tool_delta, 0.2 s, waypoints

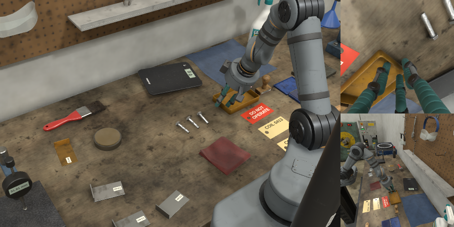R 230 889 1095, -22 93 30, -81 -1 -59, 30. Base. Camera 917, 3 66 75, 100 -5 0

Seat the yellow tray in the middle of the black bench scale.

R502500504500500500476 B500500500
